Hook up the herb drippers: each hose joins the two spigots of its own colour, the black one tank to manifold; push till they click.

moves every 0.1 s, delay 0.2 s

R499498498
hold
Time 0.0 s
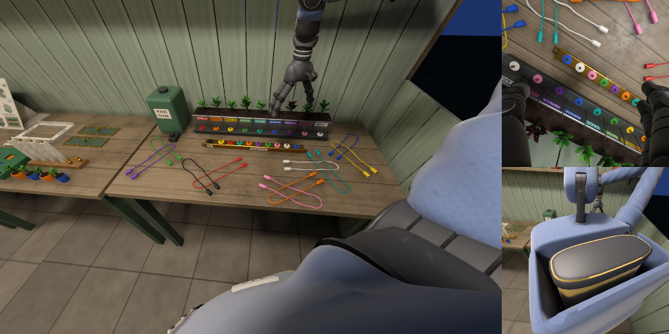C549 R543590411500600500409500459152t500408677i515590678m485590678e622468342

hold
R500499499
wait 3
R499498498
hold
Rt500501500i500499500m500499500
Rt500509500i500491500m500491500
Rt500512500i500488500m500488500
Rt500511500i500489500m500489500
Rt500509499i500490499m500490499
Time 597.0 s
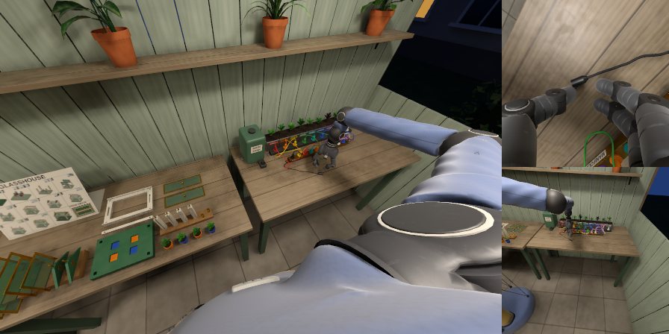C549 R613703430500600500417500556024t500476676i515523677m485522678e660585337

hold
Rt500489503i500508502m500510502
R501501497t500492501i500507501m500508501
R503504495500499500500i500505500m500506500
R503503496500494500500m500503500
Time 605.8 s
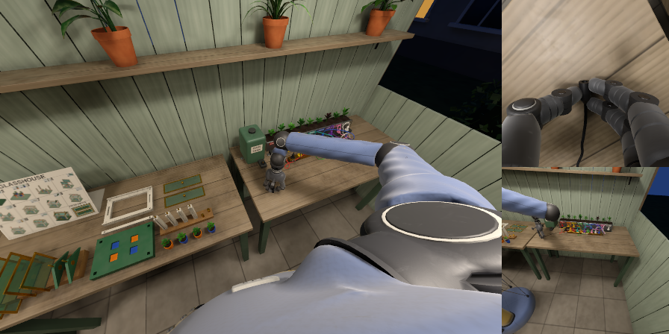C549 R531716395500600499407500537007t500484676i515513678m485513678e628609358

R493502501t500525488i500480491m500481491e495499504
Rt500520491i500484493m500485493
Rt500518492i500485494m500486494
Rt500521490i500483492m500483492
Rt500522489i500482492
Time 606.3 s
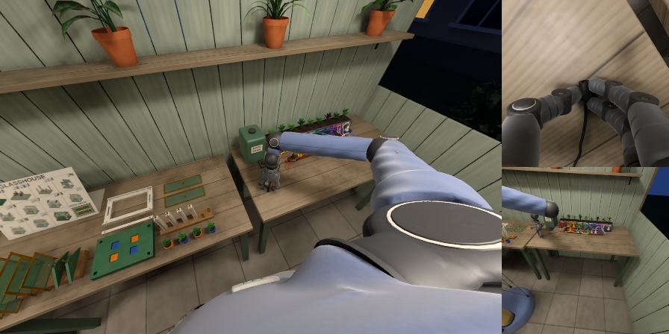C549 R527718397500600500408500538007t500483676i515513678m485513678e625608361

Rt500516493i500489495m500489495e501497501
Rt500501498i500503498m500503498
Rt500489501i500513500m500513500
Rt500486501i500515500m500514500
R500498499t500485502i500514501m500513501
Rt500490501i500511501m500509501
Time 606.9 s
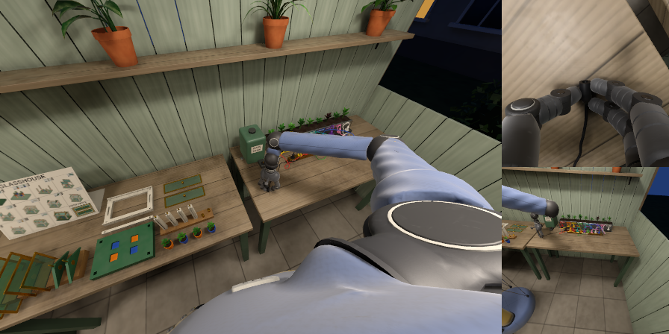C549 R527718396500600500408500538018t500479675i515519677m485520677e625607361

Rt500494501i500508501m500504501
Rt500498500i500504500m500501500e500497501
Rt500508498i500494499m500494499
Rt500519495i500486497m500487497e500494503
Rt500527490i500478494m500480494e500491505
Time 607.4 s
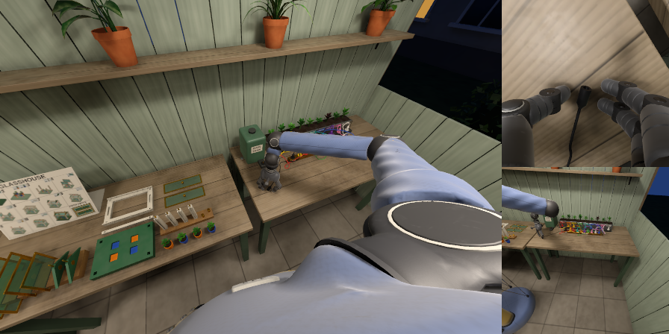C549 R527718397500600500408500538041t500467677i515532678m485529678e625606362

Rt500496501i500501501m500503501
Rt500487504m500510503e500492503
R500497499t500481507i500512504m500514504
R500493499t500492503m500506502e500490504
R499490498t500498500m500502500e500487506
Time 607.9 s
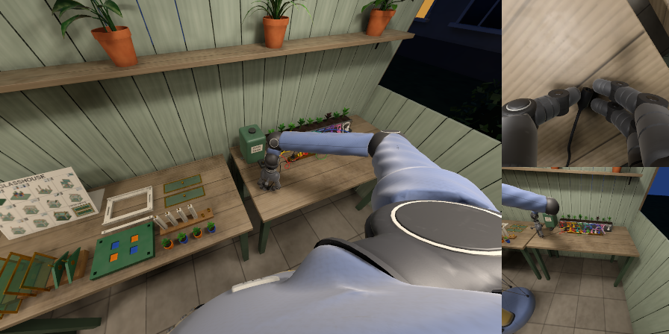C549 R527718396500600500408500538028t500474675i515525677m485525677e625602364

R499481499e502481507
R500475499m500499500e503477507
R500473499e502473508
R500477499e501476507
R499483499e501482505
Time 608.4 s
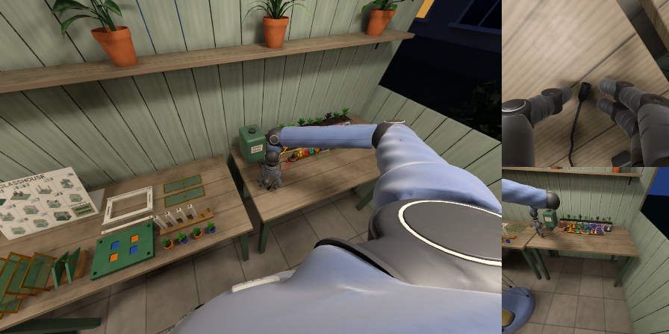C549 R527709396500600501408499538036t500470676i515528678m485528678e626590368

R499489499t500502501i500497500m500496500e499488504
R499493499t500504501i500496500m500495500e500493502
R500496498i500496500
Rt500503499m500497499
R499498499t500509497i500492498m500493498
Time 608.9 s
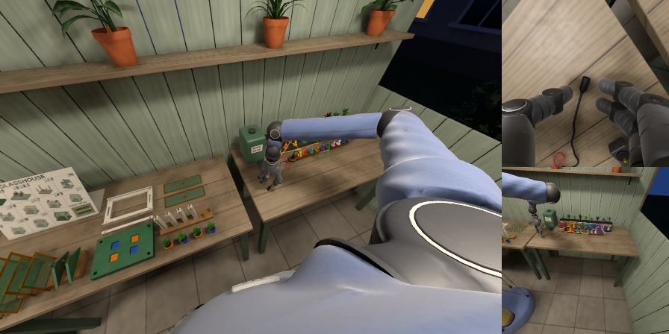C549 R527703396500600500408500538030t500472677i515525678m485525678e626584370

R499498499t500501500i500499500m500500499
Rm500501500
Rm500503501
R500501501
R501503503500499500500
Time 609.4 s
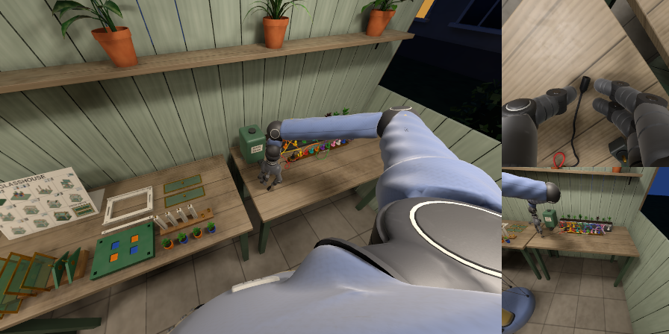C549 R527703396500600500408500538024t500475677i515522678m485522677e625584370

R501502502497491503500
R500500501494480506500
R501499500493471509500
R501499500492466511500
R501499501492465513500
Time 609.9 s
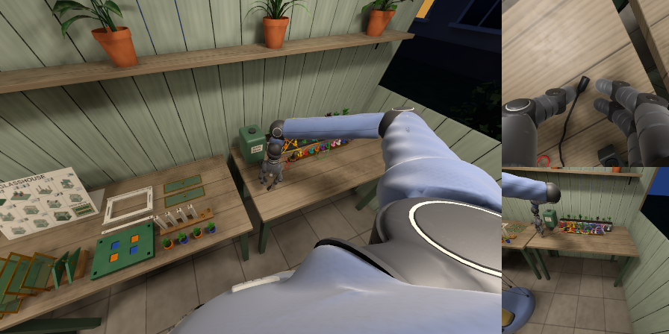C549 R527704398493599492401494511025t500475677i515523678m485523678e628584368

R500499500493464515500e503496499
R501499500494463517500
R501499501496464519500
R501500500497465521500
R501500500498466522500
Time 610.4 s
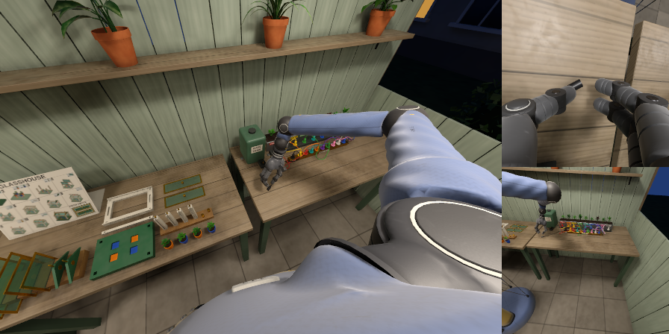C549 R527704398478593470422464449025t500475677i515523678m485523678e629583367

R500500500499466524500e491502505
R500500500501468525500
R500499501502470526500
R501500500502471526500e482500511
R501500500503473528500e479493514
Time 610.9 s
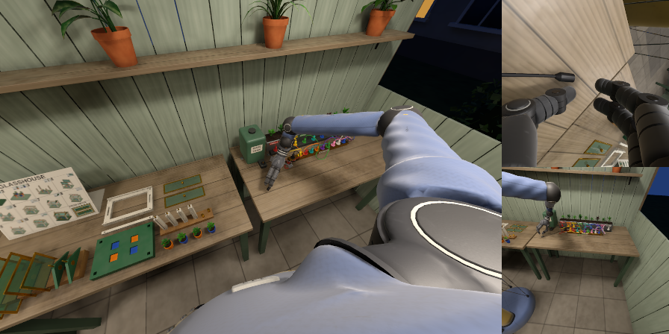C549 R527705398463578450488443419025t500475677i515523678m485523678e625584370

R500499500504475529500
R501500500505477528500
R500501499505480526500
R500501500504486519500
R500501502502494509500
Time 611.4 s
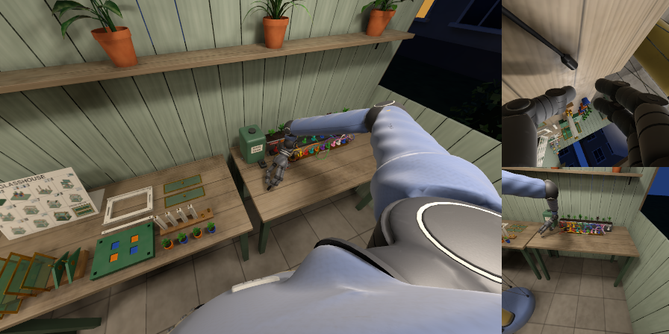C549 R528705398453560435553461425025t500475677i515523678m485523678e615583376

R500500501
hold
hold
hold
hold
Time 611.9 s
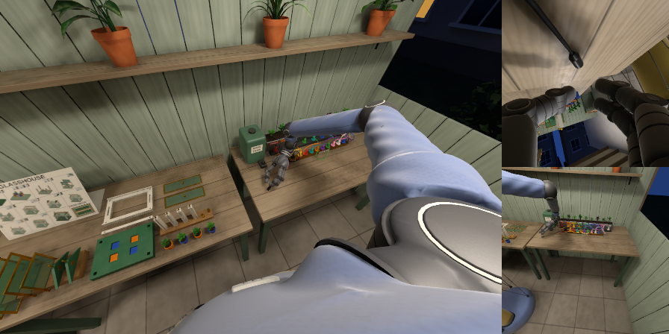C549 R528706399452557434560466427025t500475677i515523678m485523678e612583377

hold
R499500498
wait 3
R500501498
R500504499500499500500
R500509499500497500500
